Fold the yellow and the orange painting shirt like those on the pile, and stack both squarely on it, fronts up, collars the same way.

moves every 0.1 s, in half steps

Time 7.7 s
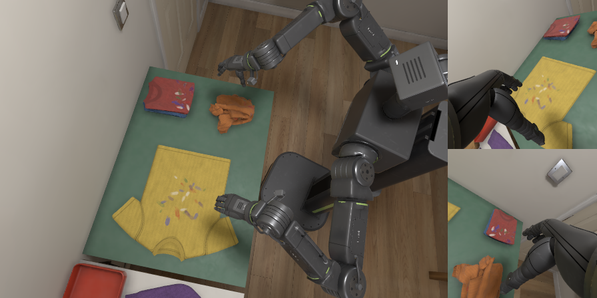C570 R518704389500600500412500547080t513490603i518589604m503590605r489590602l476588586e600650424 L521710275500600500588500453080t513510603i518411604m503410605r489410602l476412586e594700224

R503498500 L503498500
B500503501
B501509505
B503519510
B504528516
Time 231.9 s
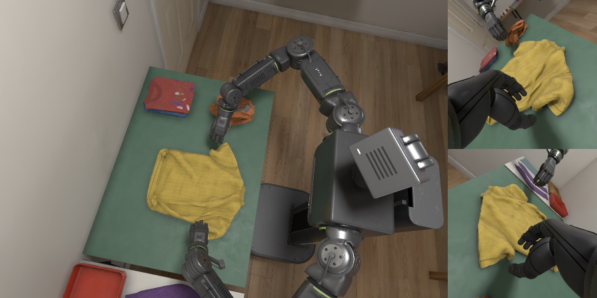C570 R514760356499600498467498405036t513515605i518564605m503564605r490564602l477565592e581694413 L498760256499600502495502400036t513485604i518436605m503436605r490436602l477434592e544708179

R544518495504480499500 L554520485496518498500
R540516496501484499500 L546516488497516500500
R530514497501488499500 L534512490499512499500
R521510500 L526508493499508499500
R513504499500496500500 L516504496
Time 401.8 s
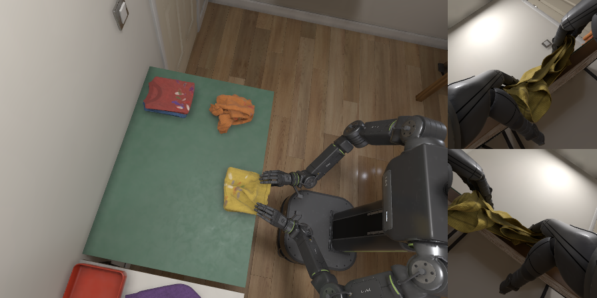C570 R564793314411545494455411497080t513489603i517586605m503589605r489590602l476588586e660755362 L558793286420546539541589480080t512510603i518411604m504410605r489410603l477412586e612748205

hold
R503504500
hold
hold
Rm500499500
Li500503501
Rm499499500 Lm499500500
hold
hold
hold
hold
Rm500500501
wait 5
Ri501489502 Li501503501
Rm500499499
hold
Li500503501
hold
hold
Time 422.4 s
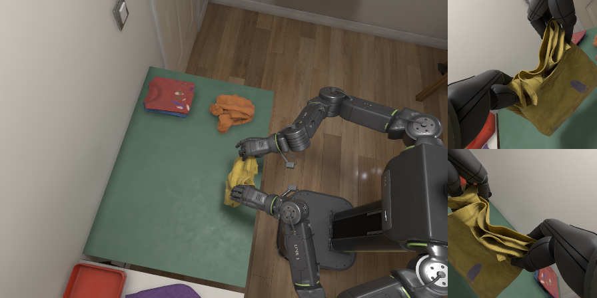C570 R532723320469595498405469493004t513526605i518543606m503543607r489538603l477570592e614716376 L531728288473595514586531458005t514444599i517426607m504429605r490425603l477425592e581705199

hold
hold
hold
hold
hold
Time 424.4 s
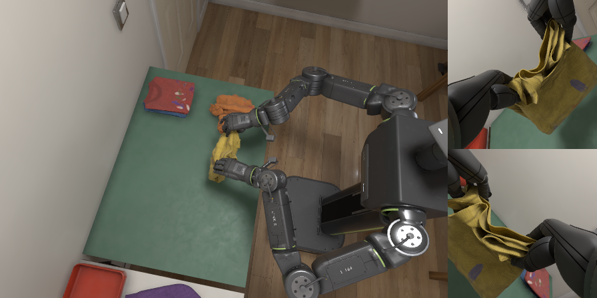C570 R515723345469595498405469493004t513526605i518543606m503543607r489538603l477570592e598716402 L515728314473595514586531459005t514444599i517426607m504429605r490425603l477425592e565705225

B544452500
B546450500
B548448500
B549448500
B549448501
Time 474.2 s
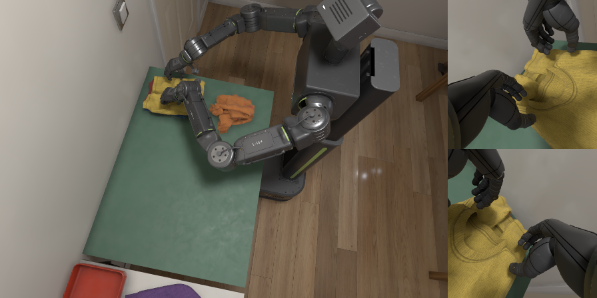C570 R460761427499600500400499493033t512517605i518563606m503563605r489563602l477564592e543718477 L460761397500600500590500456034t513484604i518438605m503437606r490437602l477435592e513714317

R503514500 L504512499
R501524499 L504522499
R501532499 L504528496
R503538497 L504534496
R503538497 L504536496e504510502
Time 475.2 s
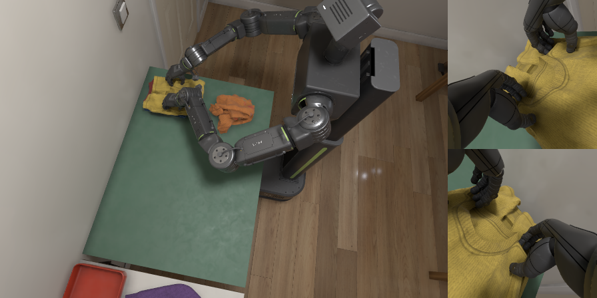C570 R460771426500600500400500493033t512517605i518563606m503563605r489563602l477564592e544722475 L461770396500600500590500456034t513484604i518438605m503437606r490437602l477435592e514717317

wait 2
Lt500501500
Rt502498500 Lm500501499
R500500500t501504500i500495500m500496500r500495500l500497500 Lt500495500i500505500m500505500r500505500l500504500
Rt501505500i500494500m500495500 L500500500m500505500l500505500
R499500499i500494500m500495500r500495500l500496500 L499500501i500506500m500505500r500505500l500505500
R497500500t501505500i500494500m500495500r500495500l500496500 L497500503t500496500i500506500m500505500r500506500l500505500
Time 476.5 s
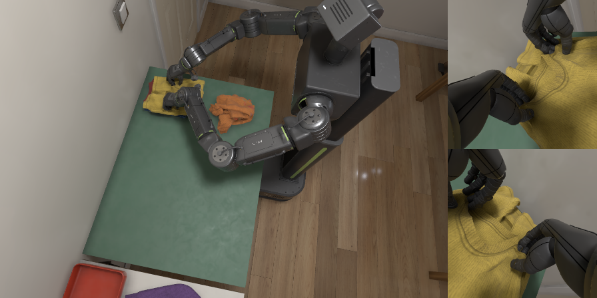C570 R459771426500600500400500493013t512523605i518548606m504550605r489550602l477553592e543722474 L459770396500600500590500456012t513475605i518452606m503449606r490452603l477448592e514717318

R496500501t500508499i500493499m500495500r500495500l500494500 Lt500494500i500506500m500506500r500506500l500505500
R496500501t500509499i500494499m500495500r500495500l500494500 L496500501t499493499i500507499m500506499r500506500l500506500
R496500498i500495500m500495500r500494500l500494500 Lt499492499i500507498m500507499r500506500l500506500
Rt500507500i500495499m500495500r500494500l500494500 L497500503t499492499i500506498m500507499r500505499l500506500
R499500499t500503499i500495498m500494499r500494500l500494499 L499498501t500496499m500507499l500506500
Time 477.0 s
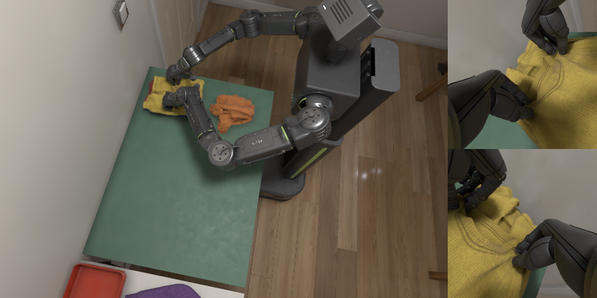C570 R458771426500600500400500493002t512528606i518542605m503543606r489542603l476544592e543722473 L459770397500600500590500456004t513473606i518458605m503455607r489461602l476457592e514717319

Rm500494500l501495499 Lm500508499
Rt501512497i499495498m500498499 Lt500487497i499504499m501504498r500501500
Rt502521494i499492497m500498498 Lt501478493i498507497m501505496
Rt503529489i498488495m501496496 Lt502470488i498512494m501507494
Rt503527488i498486494 Lt502471488m501509495
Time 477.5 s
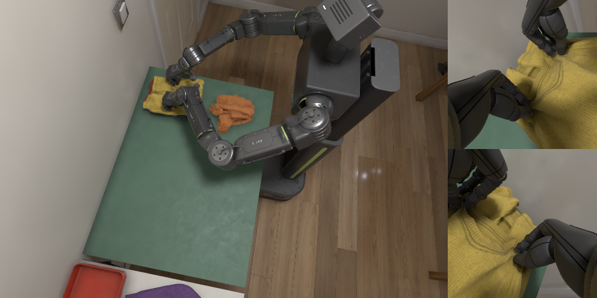C570 R458771426500600500400500493000t512531605i519541605m504542605r489539602l477540591e542722473 L458770397500600500590500456001t513472606i517459605m503457605r489462602l476460592e514717319

Rt503527488m501493496
Ri497486493
hold
hold
R500496500 L500496500
R496490501 L496490501
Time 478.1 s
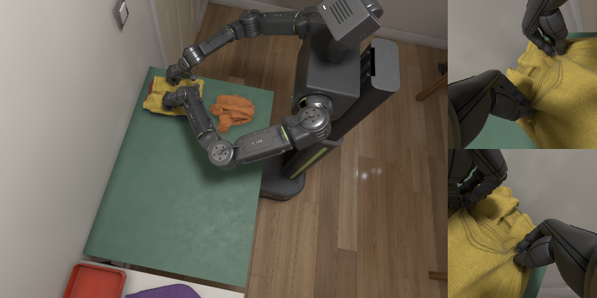C570 R458771426500600500400500493000t512532605i519542606m505543605r489539602l477540591e542722473 L458770397500600500590500456001t513471606i517459605m504457606r489462602l476460592e514717319

R493482501 L490482501
R490474504 L487476501
R490468504 L486470502
R490468504 L487468504
R491472502 L489472502
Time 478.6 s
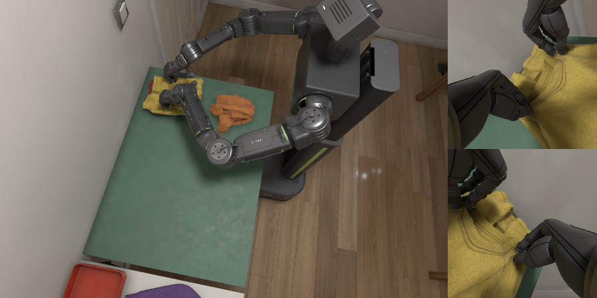C570 R456766427500600500400500493000t512532605i519542606m505543605r489539602l477540591e541719473 L455765397500600500590500456000t513471606i517459605m504458605r489462602l476460592e513715320

R494478503 L491480502
L496488501
hold
hold
hold
hold
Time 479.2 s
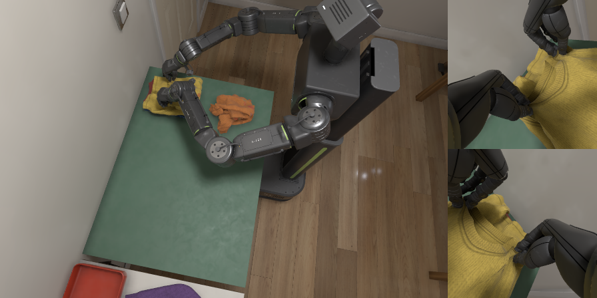C570 R455763427500600500400500493000t512532605i519542606m505543605r489539602l477540591e540718473 L454763398500600500590500456000t513471606i517459605m504458605r489462602l476460592e512714321

R500498500
L500498500
R499498501 L497498500
R496496501 L493496501
R491496502 L487496504501500501500
R484494504500500503500 L481494503
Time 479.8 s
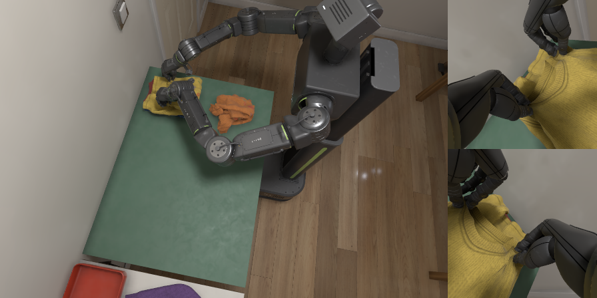C570 R454763427500600500400500493000t512532605i519542606m505543605r489539602l477540591e540718472 L453763398500600500590500456000t513471606i517459605m504458605r489462602l476460592e512713322

R480494505 L477494505501500504500
R480494505501500504500 L474492507
R480494505 L473492509501500504500
R478496506501500504500 L471494507
R478496506 L473496506
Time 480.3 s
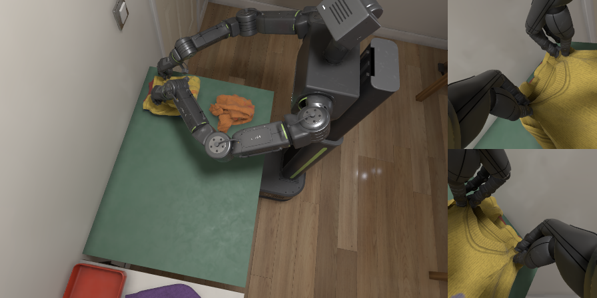C570 R449762428498600500400498493000t512532605i519542606m505543605r489539602l477540591e538717470 L447762399498600501590502456000t513471606i517459605m504458605r489462602l476460592e511713326

R480498505498500504500 L476498506503500503500
R481500503 L477500505
R481502503498500504500 L477502505501500504500
R481506506501500504500 L477506505501500504500
R481510506501500504500 L476510503
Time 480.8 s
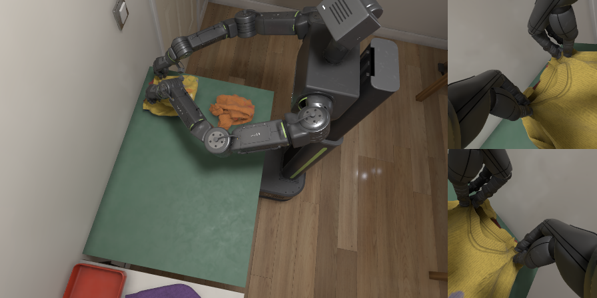C570 R444763430495600499400495493000t512532605i519542606m505543605r489539602l477540591e536716467 L441762401496600502590504456000t513471606i517459605m504458605r489462602l476460592e510712330

R480512505 L476512503501500504500
R483512505500500503500 L477512505
R484510504500500503500 L480510505501500504500
R489508502 L484508504
R491506502500500503500 L489506502
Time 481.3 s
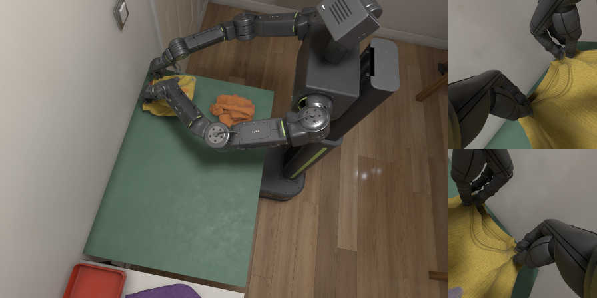C570 R440766431494600500400494493000t512532605i519542606m505543605r489539602l477540591e535716463 L436765402494600503590506456000t513471606i517459605m504458606r489462602l476460592e510713335

R496504501
hold
L501500499
hold
hold
hold
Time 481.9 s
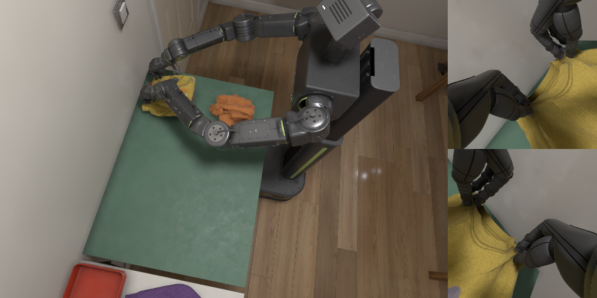C570 R439766431493600500400493493000t512532605i519542606m505543605r489539602l477540591e535716462 L435765402494600503590507456000t513471606i517459605m504458606r489462602l476460592e510713336

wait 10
R500500500t503524489i497486494m499494497l499501501 L499498501501500501500t503473489i500512495m500506497r500499500l500499500
R497500500500500503500t502513495i499495498m499501499r499507501l498507501 L496500501t501484494i501501500m499499499r499492501l499494501
R494500500t501495499i499512501m499511500r499519502l498516501 L494500503503500503500t501502498i502489501m499487500r498480502l499483501
R493500498500500506500t500486499i499518501m500515500r500519500l500521500 L494500503501500504500t501512499i502482501m500483500r499481500l500478500
R493502498t501483500i499519499m500513500r501516499l501516500 L494500503501500504500t500516500i501482499m501486499r501488499
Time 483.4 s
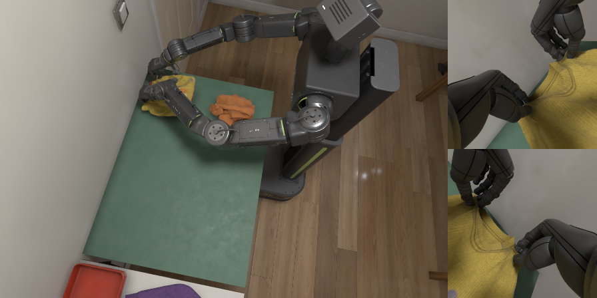C570 R437767431491600500401491493009t513529604i519550607m503551605r488553604l475554593e534716461 L433766402493600504589508456010t513472604i517450606m503447606r488446603l475446593e510713337

R494502500500500506500t500487500i499513498m500511500r501509498 L494502503501500504500m500490500r502493499l501492499
R494500500t500495500i499505499m500506500l501504499 L496502504t500505500i500495499m500496500r501495500l501497499
R494500500498500504500 L494502505503500503500t500501500i500499500
R494500500498500504500 L493500504503500503500
R494500500500500506500 L494500503503500506500
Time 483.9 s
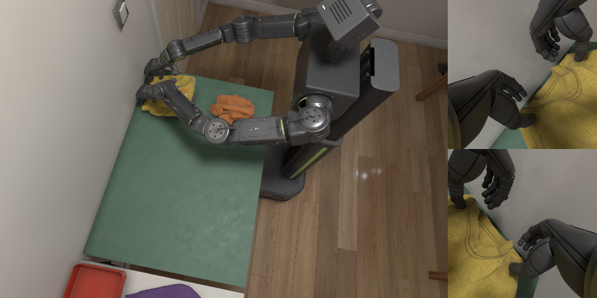C570 R435767431488599499401488493032t513517604i518562605m503562605r489562602l477563592e534716459 L431766403490599505589511456033t513484604i517438605m503438605r489438602l477437592e510714339

R494502500 L494500503
R494502500501500504500 L494502503501500504500
hold
hold
L503498500
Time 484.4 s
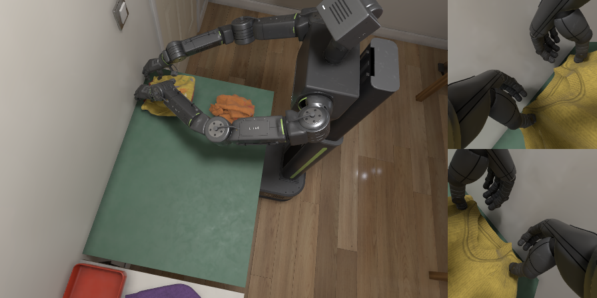C570 R434768431486599499401486493032t513517604i518562605m503562605r489562602l477564592e533716458 L430767404488599506589513456033t513484605i517438605m503438605r489438602l477437592e510714340

hold
Lt500499500
R503498500
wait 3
R504488499500500503500 L504488499503500503500e496492496
R506476500498500504500 L506476497503500506500
R508460503498500507500e503490527 L506462495504500507500
R510448505500500508500e506486536 L507450493504500507500
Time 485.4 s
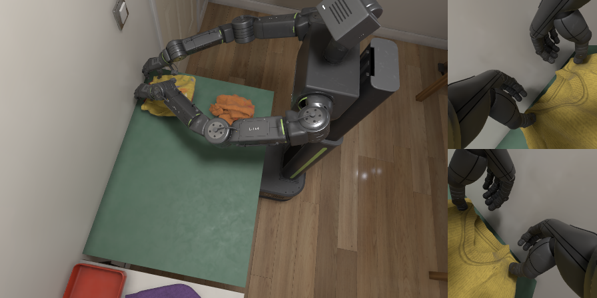C570 R434765431484599499402484493032t513517604i518562605m503562605r489562602l477564592e534716460 L430764404485599507589516457032t513483605i517438605m503438605r489438602l477437592e510712337

R511442506500500508500 L507444493504500507500
R512444508500500508500 L507442490503500506500
R519446512 L512448484501500504500
R532450517 L520452471
R548454526500500500500 L533456453500500500500
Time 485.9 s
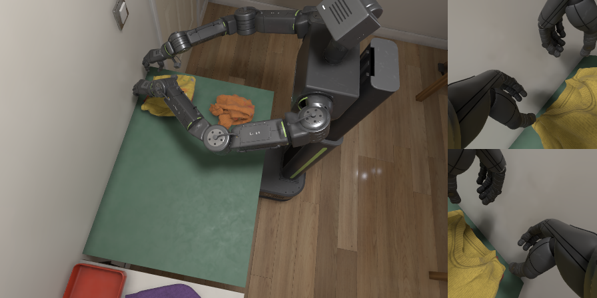C570 R437754433479598499403479493032t513517604i518562605m503562605r489562602l477564592e536714469 L431753401482598509588521457032t513483605i517438605m503438605r489438602l477437592e509710329

R566454534500500497500 L545456437
R582454539 L557456420500500497500
R593456545499500496500 L565458411
R597460547 L569460407499500496500e533478394
R597462547500500494500 L569464407
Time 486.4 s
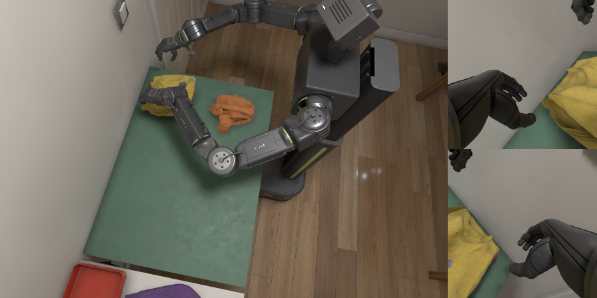C570 R453744441480598498402480494032t513517604i518562605m503562605r489562602l477564592e547713486 L442744385482598509588520457032t513483605i517438605m503438605r489438602l477437592e514707308

R592466544 L565468414499500496500
R582472539e554480559 L557474423
R564480531 L545480440499500496500
R546486523 L532486457
R526492511 L519492477
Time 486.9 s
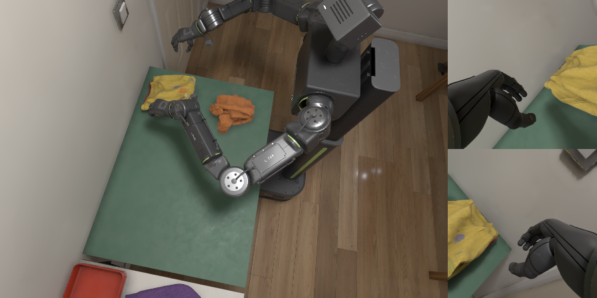C570 R469739449481598499402481494032t513517604i518562605m503562605r489562602l477564592e558710498 L453739370484598508588518457032t513483605i517438605m503438605r489438602l477437592e522703292

R513496505500500497500 L509496489499500499500
hold
hold
hold
L497508503499498499500t500503500i500498500m500497500r500497500l500497500
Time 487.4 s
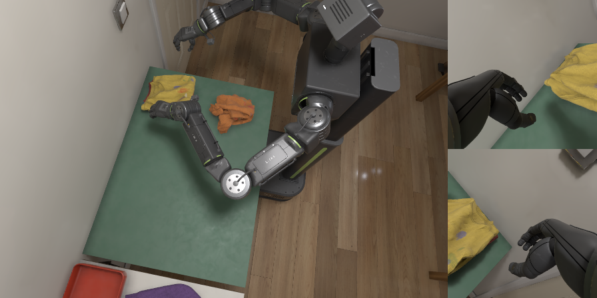C570 R470738449483598499402483494032t513517604i518562605m503562605r489562602l477564592e559709499 L454738368485598508589517457032t513483605i517438605m503438605r489438602l477436592e522703291

L490522507499494499500t500508500i500492500m500492500r500492500l500492500
L478542512497488494500t500513500i500487500m500487500r500488500l500489500
L470558517496482493500t500514500i500486500m500487500r500487500l500489499
L462572521496478490500m500491500
L458580522496476490500r500495499l500496499
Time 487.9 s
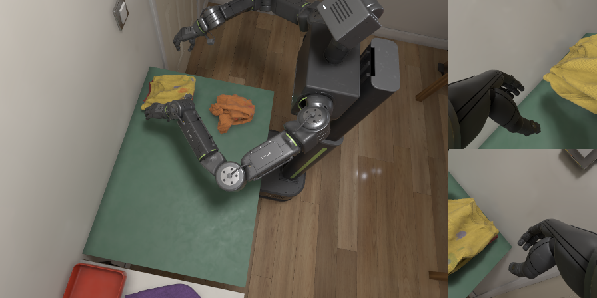C570 R470738449483598499402483494032t513517604i518562605m503562605r489562602l477564592e559709499 L448749371489599504594512467063t513498605i518422606m503423606r489423603l477422591e519707298

L461580522498476491500l500498499
L466574523498478491500r500499500e479528566
L474566521497480494500e482522560
L479560519497482494500
L482558519499484496500
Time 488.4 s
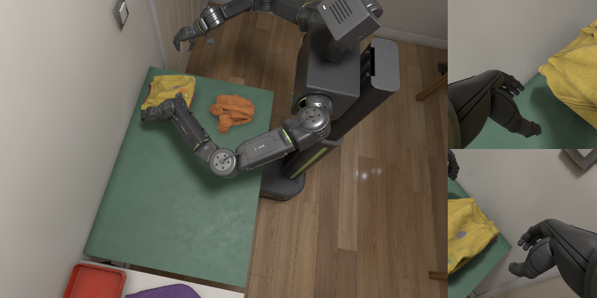C570 R470738449483598499402483494032t513517604i518562605m503562605r489562602l477564592e559709499 L442764376495600501598505481065t513500605i518422606m503422606r489421602l477423591e515713311

L485558519499484496500
L486556521499486496500
L488554519499486496500
L489546518499488496500
L492540515499488496500
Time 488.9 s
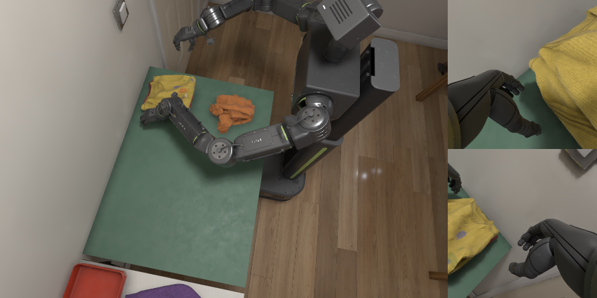C570 R470738449483598499402483494032t513517604i518562605m503562605r489562602l477564592e559709499 L438776380499600500600501491065t513500605i518422606m503422606r489421602l477423591e514718322

L495530510
L498520507500494500500
L500510503500496500500
hold
hold
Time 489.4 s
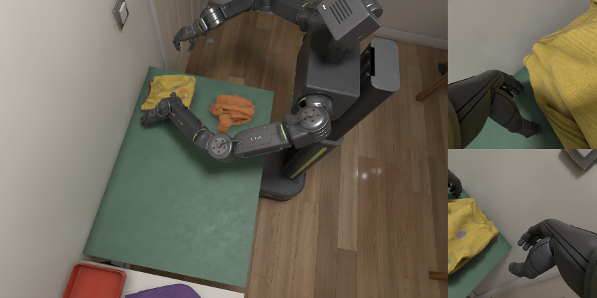C570 R470738449483598499402483494032t513517604i518562605m503562605r489562602l477564592e559709499 L438780381500600500600500495065t513500605i518422606m503422606r489421602l477423591e514720327

hold
L503498503
L503496506
L504494510
L505494514
L508492520
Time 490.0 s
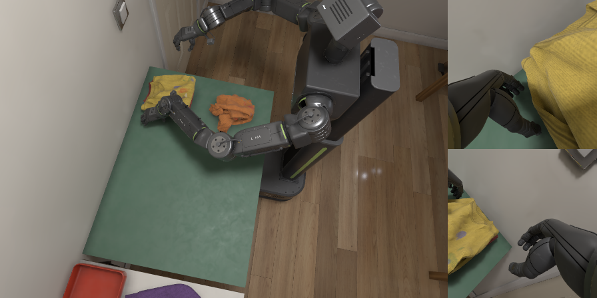C570 R470738449483598499402483494032t513517604i518562605m503562605r489562602l477564592e559709499 L438779383500600500600500495065t513500605i518422606m503422606r489421602l477423591e513719328

L507492523
L507490523
L506490522
L506488522
L505486520
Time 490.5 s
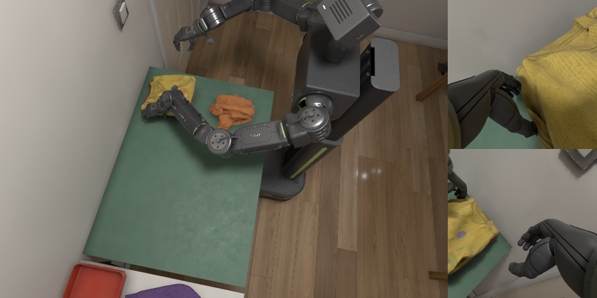C570 R470738449483598499402483494032t513517604i518562605m503562605r489562602l477564592e559709499 L439777388500600500600500495065t513500605i518422606m503422606r489421602l477423591e513719331

L506484522
L506484522
L506482522
L506482519
L505484514
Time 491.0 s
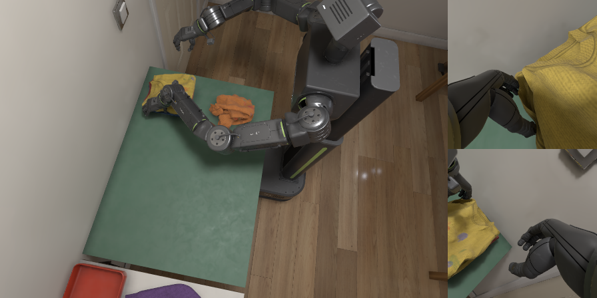C570 R470738449483598499402483494032t513517604i518562605m503562605r489562602l477564592e559709499 L440774393500600500600500495065t512499605i518422606m503422606r489421602l477423591e512718334

L505488512e495490510
hold
Lt501500500
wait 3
Lt502501500
hold
L503498497
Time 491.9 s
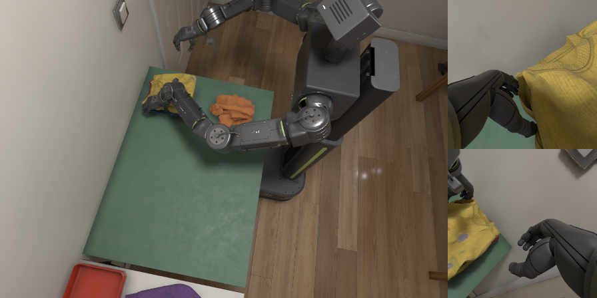C570 R470738449483598499402483494032t513517604i518562605m503562605r489562602l477564592e559709499 L440773394500600500600500495065t512499605i518422606m503422606r489421602l477423591e512717334

L502496493
L501494486
L498492477
L497490470t499500500
L497488464
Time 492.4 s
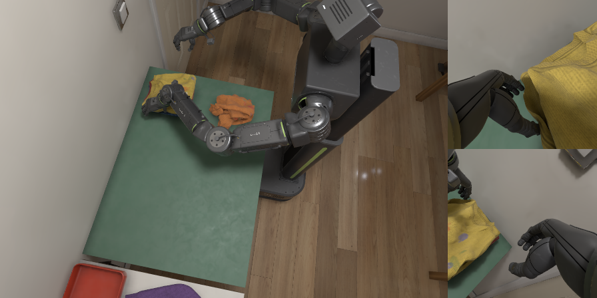C570 R470738449483598499402483494032t513517604i518562605m503562605r489562602l477564592e559709499 L440772390500600500600500495065t513500605i518422606m503422606r489421602l477423591e512717332

L500482462
L506476456500504503500
L515464451501508504500
L528452442501512507500
L537440434501516510500
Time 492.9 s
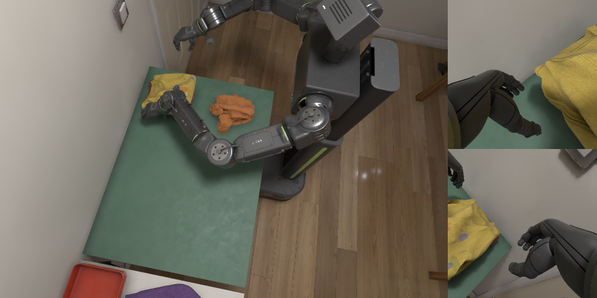C570 R470738449483598499402483494032t513517604i518562605m503562605r489562602l477564592e559709499 L442765380497600500599503490065t513500605i518422606m503422606r489421602l477423591e513715320

L546432428502520511500e526472392
L551428429502520511500e533466391
L551430431502520511500
L546438441501520510500
L537452455501516507500
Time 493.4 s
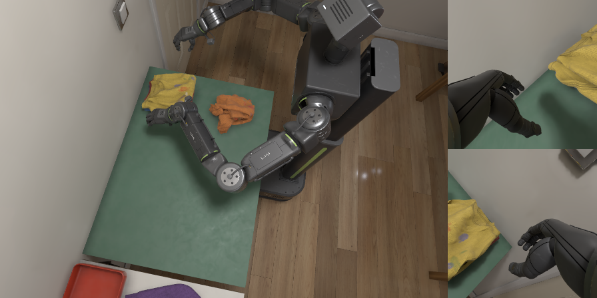C570 R470738449483598499402483494032t513517604i518562605m503562605r489562602l477564592e559709499 L451751367488599503596512476065t513500605i518422606m503422606r489421602l477423591e520709297

L527466470501512504500
L515482484
L507492493
hold
hold
B499500500
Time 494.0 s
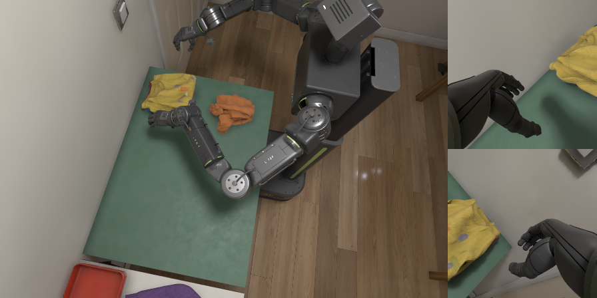C570 R470738449483598499402483494032t513517604i518562605m503562605r489562602l477564592e559709499 L453748364487599504595514472065t513500605i518422606m503422606r489421602l477423591e523707292

B491501500
B479502500
L509494498 B467503500
B456503500
B446504499
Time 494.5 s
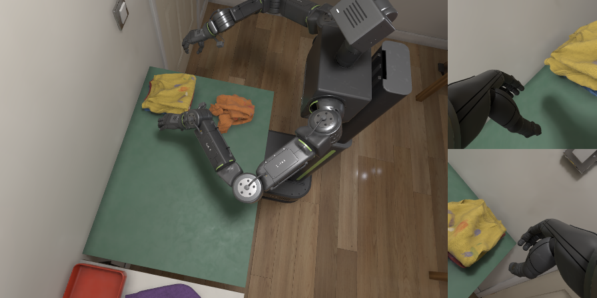C570 R482738446483598499402483494032t513517604i518562605m503562605r489562602l477564592e572709496 L466748360487599504595513473065t513500605i518422606m503422606r489421602l477423591e536707288

B440505499
B437505499
B437505500
B439505500
B444505500
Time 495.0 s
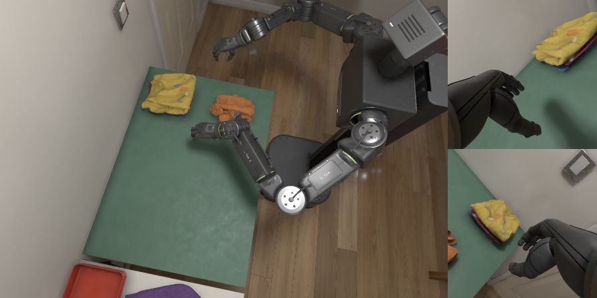C570 R515738437483598499402483494032t513517604i518562605m503562605r489562602l477564592e604709487 L498748351487599504595514472065t513500605i518422606m503422606r489421602l477423591e568707279

B451504500
B460503500
B472502499
B485501499
hold
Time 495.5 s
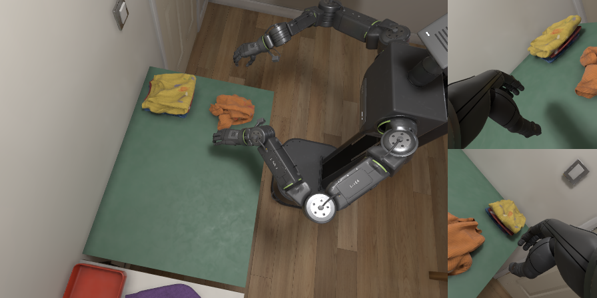C570 R534738432482598499402482494032t513517604i518562605m503562605r489562602l477564592e622709481 L517748347487599504595514472065t513500605i518422606m503422606r489421602l477423591e586707275

hold
hold
hold
hold
hold
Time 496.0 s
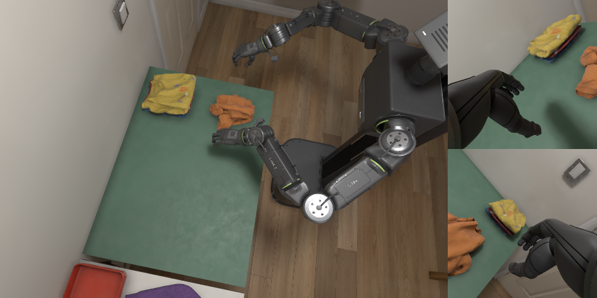C570 R533738432483598499402483494032t513517604i518562605m503562605r489562602l477564592e622709482 L516748347487599504595514472065t513500605i518422606m503422606r489421602l477423591e586707274

hold
hold
hold
hold
hold
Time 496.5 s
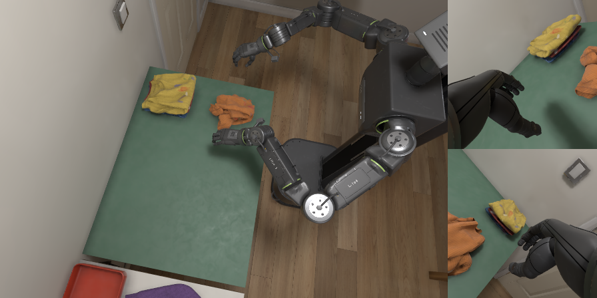C570 R533738432483598499402483494032t513517604i518562605m503562605r489562602l477564592e622709482 L516748347487599504595513472065t513500605i518422606m503422606r489421602l477423591e586707274

R499502496t500495500i500506500m500506500r500505500l500506500 L501498510500502500500t500495500i500504500m500505500r500504500l500504501
R495506491500498497500t500494500r500506500 L502500523499506499500
R488514484500496494500 L500502544499510496500i500504500m500505500r500504500
R483520475500492492500 L499504561497514494500t500496500i500504500m500504500r500504500l499499499
R477526469500490489500 L499504579498518491500t500499500i500500499m500501500r500504500
